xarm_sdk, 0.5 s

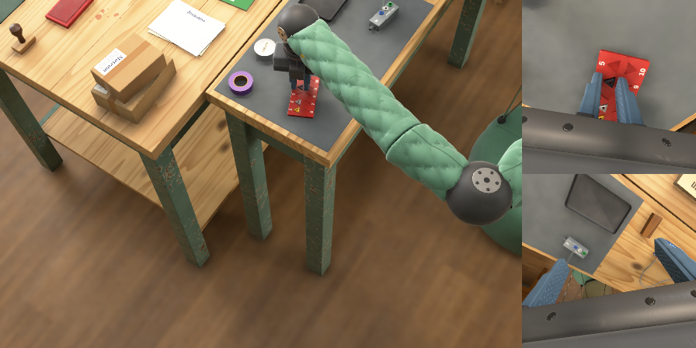R 669 -314 268, 0 0 -100, 0 -100 0, 110. L 834 -24 20, 0 0 -100, -94 35 0, 19. Camera 1009 906 1361, -3 -47 -88, -98 18 -7
right.set_servo_cartesian([668.7, -313.9, 267.5, -179.9, 0.1, -0.1])
right.set_gripper_position(850)
left.set_servo_cartesian([834.4, -23.6, 20.1, 179.8, 0.2, -110.5])
left.set_gripper_position(144)

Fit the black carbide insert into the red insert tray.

right.set_servo_cartesian([668.6, -314.1, 267.5, -180.0, 0.0, -0.1])
left.set_servo_cartesian([834.4, -23.1, 19.6, 179.8, 0.1, -110.6])
left.set_gripper_position(0)
